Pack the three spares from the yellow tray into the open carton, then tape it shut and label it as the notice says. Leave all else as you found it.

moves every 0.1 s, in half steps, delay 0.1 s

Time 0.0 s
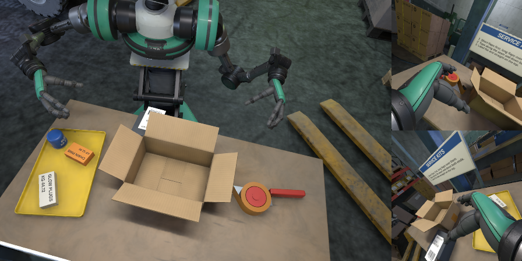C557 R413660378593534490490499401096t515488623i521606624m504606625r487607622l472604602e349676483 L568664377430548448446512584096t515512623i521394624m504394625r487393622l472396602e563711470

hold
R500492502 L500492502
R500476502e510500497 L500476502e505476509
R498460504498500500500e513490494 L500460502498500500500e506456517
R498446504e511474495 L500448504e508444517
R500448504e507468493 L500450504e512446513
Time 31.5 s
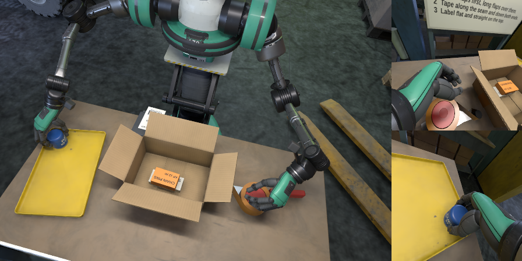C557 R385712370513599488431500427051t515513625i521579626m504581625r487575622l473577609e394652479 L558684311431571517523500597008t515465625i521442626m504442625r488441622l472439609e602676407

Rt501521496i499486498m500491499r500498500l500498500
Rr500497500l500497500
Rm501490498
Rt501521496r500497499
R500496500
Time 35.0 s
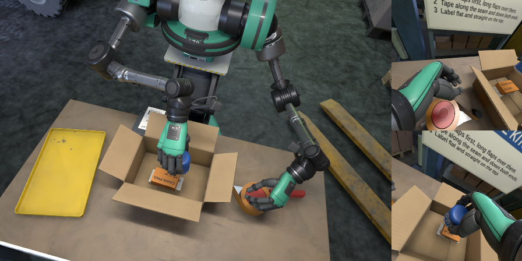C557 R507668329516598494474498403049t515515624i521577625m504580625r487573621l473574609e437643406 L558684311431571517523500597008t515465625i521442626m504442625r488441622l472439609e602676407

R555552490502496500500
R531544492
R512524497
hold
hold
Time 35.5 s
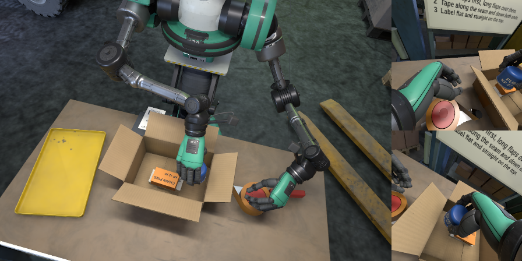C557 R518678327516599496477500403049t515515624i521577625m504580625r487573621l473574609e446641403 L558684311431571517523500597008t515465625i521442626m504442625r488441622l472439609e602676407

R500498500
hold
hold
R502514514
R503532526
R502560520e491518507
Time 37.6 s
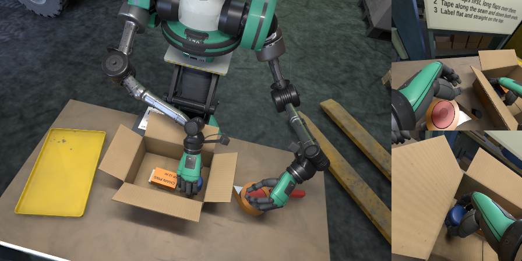C557 R519710330516599495477499403058t515510625i521582625m504584625r487577622l473579609e446652406 L558684311431571517523500597008t515465625i521442626m504442625r488441622l472439609e602676407

hold
Rl500503499
hold
hold
R500472502t500501500
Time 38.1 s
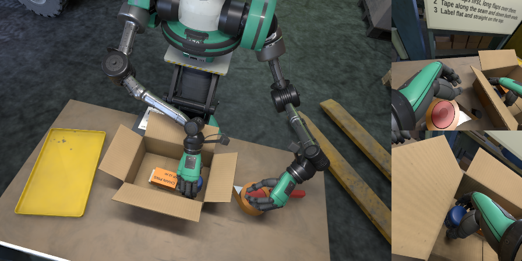C557 R519710330516599495477499403073t515503625i521590625m504590625r487591622l473591608e446652406 L558684311431571517523500597008t515465625i521442626m504442625r488441622l472439609e602676407

R500442502
R500416502
R500400500
R500390500
R498390502502502498500t500497500i500504500m500503500r500503500l500503499e495460491
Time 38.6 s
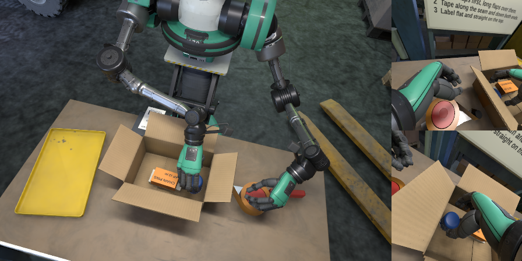C557 R518694330516599495476499403072t515503625i521590625m504590625r487591622l472592608e444644404 L558684311431571517523500597008t515465625i521442626m504442625r488441622l472439609e602676407

R493402507507508491500t500491500i500509500m500509500r500509500l500507497
R487420512510514485500t500486499i500513500m500514500r500514500l500508496
R481452514514518478500t500488498i500511499m500512500r500509500l500508496
R478482517515522476500r500507500l499506497
R478500517517524474500l499505497
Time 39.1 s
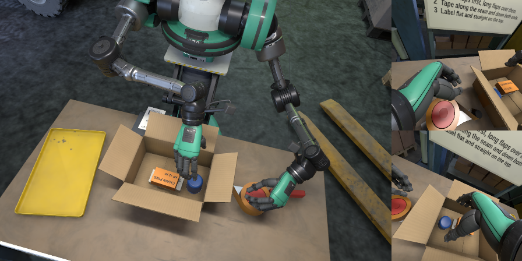C557 R516671333526596500468509406096t515490624i521604625m504604626r487604622l473599605e441637403 L558684311431571517523500597008t515465625i521442626m504442625r488441622l472439609e602676407

R478504517517524474500
R478502517515522476500
R478500519515522476500
R474500517517524474500
R472500517517524474500
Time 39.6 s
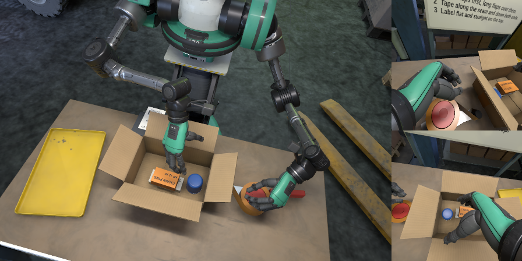C557 R511670337549587506453532418096t515488623i521606624m504606626r487607622l472601604e434642407 L558684311431571517523500597008t515465625i521442626m504442625r488441622l472439609e602676407

R470496516515524476500
R467496514515524476500
R465494512517524476500e478524523
R463492512517524476500
R461492512518524478500
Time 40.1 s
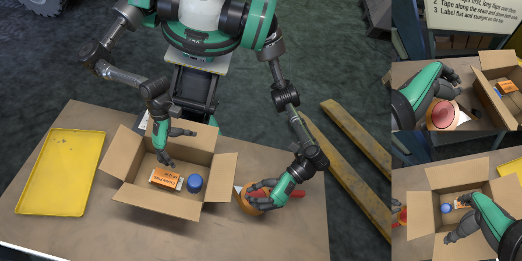C557 R503669341569572505446556437096t515488623i521606624m504606626r487607622l472601604e426648413 L558684311431571517523500597008t515465625i521442626m504442625r488441622l472439609e602676407

R459490511518524478500
R457488511518524478500
R455486509518524478500
R453484507518524478500
R451484508518524478500
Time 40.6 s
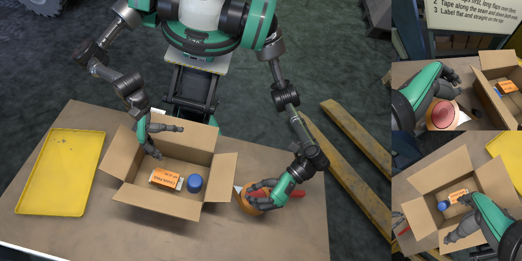C557 R492666343583556498448576461096t515488623i521606624m504606626r487607622l472602604e419651419 L558684311431571517523500597008t515465625i521442626m504442625r488441622l472439609e602676408

R451484510518526478500
R451484510518526478500
R453484509518524478500
R453484507518524478500
R455484507520524478500
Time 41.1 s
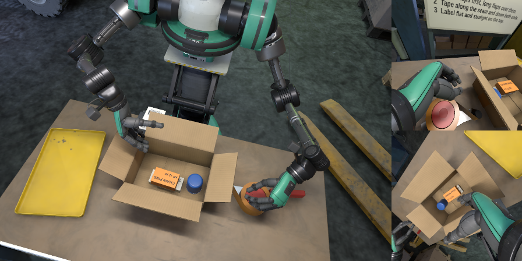C557 R479661345591539485459590486096t515488623i521606624m504606626r487607622l472602604e413653426 L558684311431571517523500597008t515465625i521442626m504442625r488441622l472439609e602676408

R457486509520524480500
R459488509520524480500
R461490508520524480500
R463490508520524480500e490510519
R465490510522524479500
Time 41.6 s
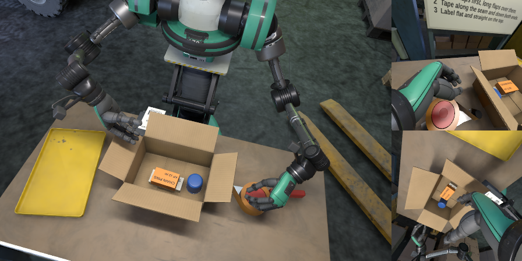C557 R468657346592526469477597512096t515488623i521606624m504606626r487607622l472602604e408654432 L558684311431571517523500597008t515465625i521442626m504442625r488441622l472439609e602676408

R469492510522524479500
R471494509522524481500
R473496509522522481500
R475496507522520481500
R486498504513512488500
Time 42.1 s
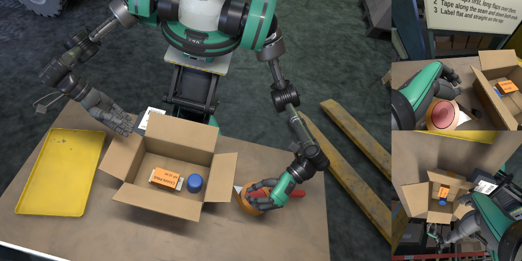C557 R459654348587518453500594535096t515488623i521606624m504606626r487607622l472602603e406656437 L558684311431571517523500597008t515465625i521442626m504442625r488441622l472439609e602676407

R496498502504504498500
hold
R500498500500500500500
R500500500
R496500502504504496500
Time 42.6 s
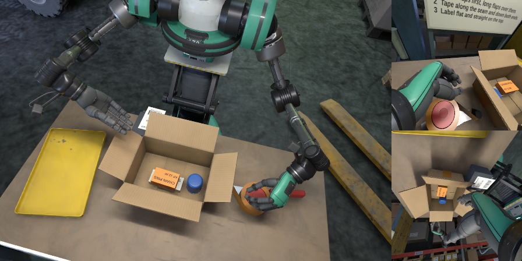C557 R457654348585517450506591541096t515488623i521606624m504606626r487607622l472602603e405656439 L558684311431571517523500597008t515465625i521442626m504442625r488441622l472439609e602676407

R489500505515512488500
R483500508522520483500
R483500508526522483500
R485500508526520483500
R487502508526520483500
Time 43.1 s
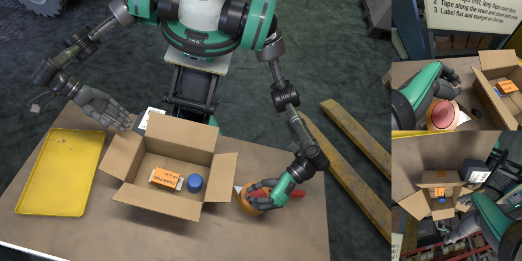C557 R454654349579516442521583552096t515488623i521606624m504606626r487607622l472603603e404657441 L558684311431571517523500597008t515465625i521442626m504442625r488441622l472439609e602676407

R489506509526520481500
R491506509526520481500
R493506507528520483500
R497508506528518483500
R499510508528518483500
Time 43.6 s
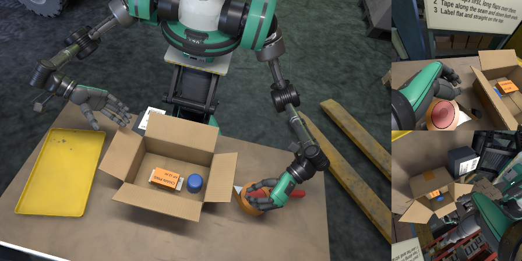C557 R450656351570521432544562565096t515488623i521606624m504606626r487607622l472603603e403658444 L558684311431571517523500597008t515465625i521442626m504442625r488441622l472439609e602676407

R499512508528518483500
R499510506528518483500
R499510506528516483500e505510507
R499510506528516483500
R499510506528518483500
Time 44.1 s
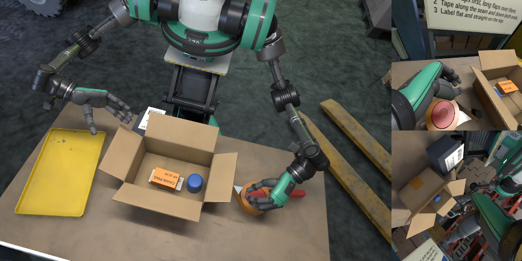C557 R450659352562530428563535569096t515488623i521606624m504606626r487607622l472603603e403660447 L558684311431571517523500597008t515465625i521442626m504442625r488441622l472439609e602676407

R499510508528518483500
R499510508528518483500
R499510506528518483500
R498510504528518483500
R499510506528516483500
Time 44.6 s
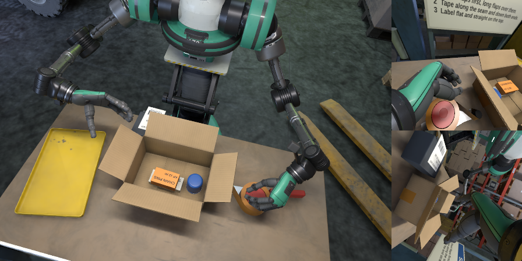C557 R449662354555540427578505562096t515488623i521606624m504606626r487607622l472603603e402661451 L558684311431571517523500597008t515465625i521442626m504442625r488441622l472439609e602676408

R499510506528516483500
R499510506528518483500
R499510506528518483500
R499508506528518483500
R498508504528518483500
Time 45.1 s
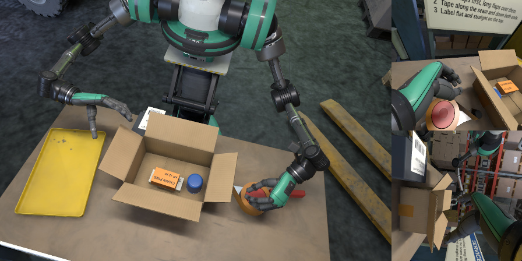C557 R448666356551552431586477546096t515488623i521606624m504606626r487607622l472603603e402662455 L558684311431571517523500597008t515465625i521442626m504442625r488441622l472439609e602676407

R498510504528518483500
R499512506528518483500
R497510506528518483500
R496510504528518483500
R498510504528516483500
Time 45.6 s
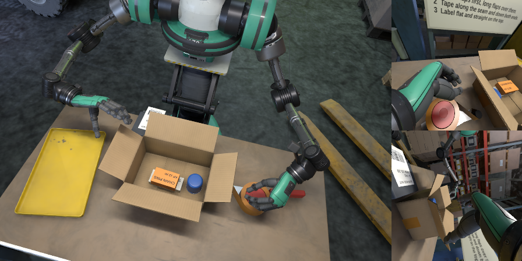C557 R448669357549562438586454522096t515488623i521606624m504606626r487607622l472603603e400662460 L558684311431571517523500597008t515465625i521442626m504442625r488441622l472439609e602676407

R498510504528516483500e498502514
R496510504528518483500e498502516
R496510504528518485500
R498508504524516485500
R498508504519512488500
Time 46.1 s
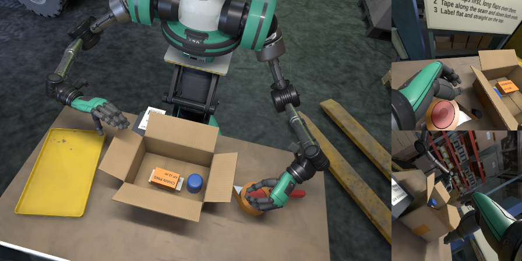C557 R447672359550570449579439493096t515488623i521606624m504606626r487607622l472603603e399662464 L558684311431571517523500597008t515465625i521442626m504442625r488441622l472439609e602676407

R498504502511506493500
R500502502506502497500
hold
hold
hold
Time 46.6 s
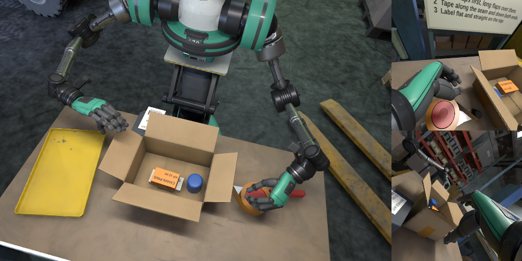C557 R447673360551572453574436482096t515488623i521606624m504606626r487607622l472603603e399661466 L558684311431571517523500597008t515465625i521442626m504442625r488441622l472439609e602676407

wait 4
R519512488 L479512508
R539524475498502500500 L455524515
R557518471 L440518519
R566500474500500502500 L434500522
R566476480501500506500 L438474519
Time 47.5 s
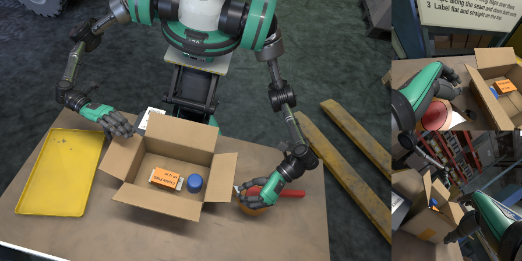C557 R454677356551572452574436482096t515488623i521606624m504606626r487607622l472603603e401664462 L550687314431571517523500597008t515465625i521442626m504442625r488441622l472439609e600679410

R561458485501500508500 L443454516e481504490
R561456487501500512500 L443448514
R567464484504500516500t501501501 L440458517
R572478482504500520500t501502501 L434472518
R574494481507502525500 L428488520
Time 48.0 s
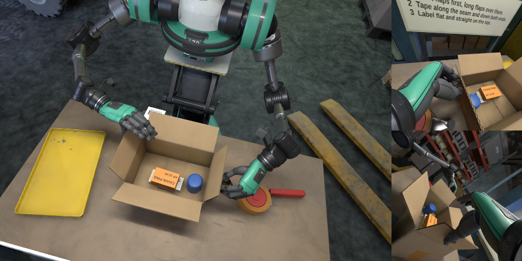C557 R472669351544578454580444481096t515486622i521606624m504606626r487607622l472603603e401660451 L533677318432571516523500597008t515465625i520442626m504442625r488441622l472439609e595680408

R573512484507502529500e521484435 L428510520500500502500i501500500
R569528484508500533500t500505502e531490434 L434528518
R563542485508500535500t500506502 L447538514
R557548486508500535500 L463538510
R547558487510500535500t501508503 L479530508
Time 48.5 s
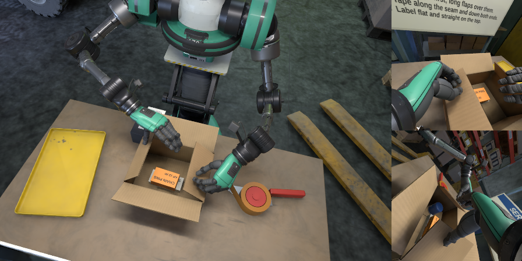C557 R489674347519590460593471478096t515484622i521606624m504606626r487607622l472603603e408656434 L516680322431571516523501597008t514465625i521442626m504443625r488442621l472439609e588683408

R535564490510500533500 L490518503
R525556493507500527500t501509503 Lr500498501
R518542496504500520500t501508503 L502506500
R508526497 L517494490r499496502
R502512500502500502500t502505502 L536476476r500499501
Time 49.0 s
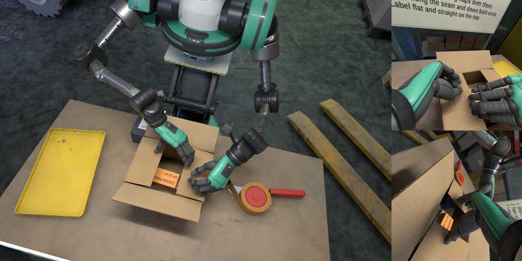C557 R497687345492594466597499477096t514489623i521606624m504606626r487607622l472603603e418654422 L513683323431571516523501597008t515465625i521442626m504442625r488442621l473439609e587684409

L556458459
L569452448r500501499
Rt503503501i500501500 L569460432
Rt503502501 L559476419
L546494406
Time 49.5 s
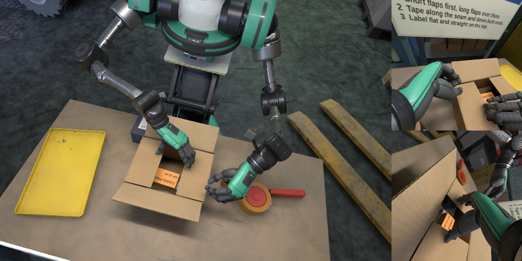C557 R498688345491594466597501477096t515490624i521605624m504606626r487607622l472603603e419654422 L528674311431571516523500597008t515465625i521442626m504442625r487441621l473439609e591677401

Rt502501501 L529510400
L495528404
Rt503501500i501502499 L464540417
L446544446
Rt503501500 L439546473
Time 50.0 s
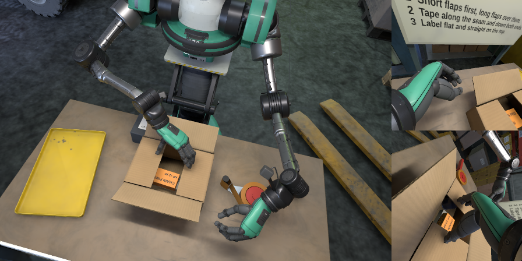C557 R498688345491594466597501477096t515489623i521605625m504606626r487607622l472603603e419655422 L532678287431570517524500597008t515465625i521442626m504442625r487441621l472439609e581662384

Ri501503499 L437548495
Rt502501501 L439544509
Ri501504499 L443532514
Rt502500501 L448514518
L468478520
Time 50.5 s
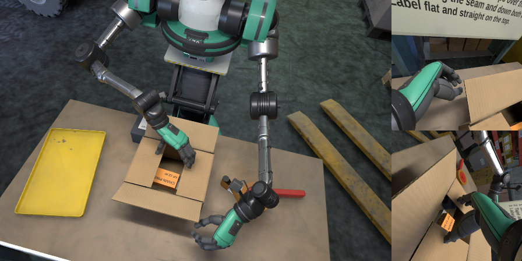C557 R498688345491594466597501477096t515489623i521606624m504606626r487607622l472603603e419655422 L516689285431571517524500597008t515465625i521442626m504442625r487441621l472439609e572663383

L491448523
L502436536
Rt501500500i501500500 L508442549t502500500
L511456563t503500500
Ri501499500 L516472569t503501500
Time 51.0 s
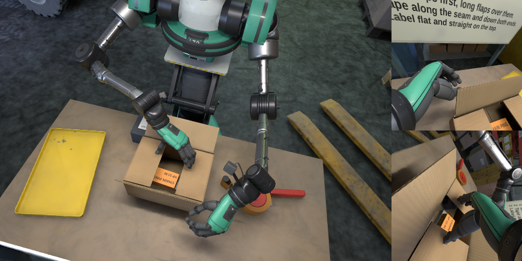C557 R498688345492594466597500477096t516488623i521608623m504606626r487607622l472603603e419655422 L513678293431571516523500597007t513464624i521442626m504442625r487441621l472439609e576668388

L518488572t503502500
Rt501501500 L518500572
Ri500498501 L518516570
Ri500497501 L515530563t501503501
Rt500501500 L512538551t500505501
